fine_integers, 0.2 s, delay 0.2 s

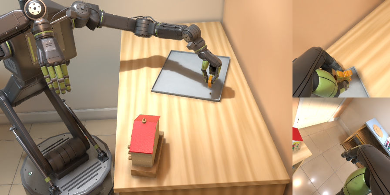R 473 -160 360, -1 0 -100, 94 -34 -1, 96, tips 15 -12 123, 21 106 124, 4 106 125, -13 107 122, -28 104 102. L 607 473 85, 12 -23 -97, -89 -46 0, 0, tips 15 -36 124, 16 -58 125, 6 -44 66, -10 -41 58, -21 -39 53. Base. Camera 1353 -618 1000, -58 54 -61, 71 71 -4
47251,-15999,36011,-25683,-18047,81,9600,1496,-1203,12307,2111,10564,12424,396,10633,12532,-1253,10668,12163,-2814,10436,10223,60654,47280,8536,25468,-15551,3341,27,1473,-3567,12360,1587,-5815,12494,649,-4373,6584,-964,-4067,5821,-2103,-3938,5287,0,0,0

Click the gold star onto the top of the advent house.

47256,-16033,36004,-25671,-18039,66,9600,1492,-1200,12307,2112,10562,12425,393,10631,12533,-1256,10665,12164,-2816,10434,10224,61682,38074,12883,25647,-15262,3356,50,1674,-4568,12060,1787,-4715,12194,654,-4481,6230,-1064,-4195,5641,-2115,-4073,5126,-1,-2,-2
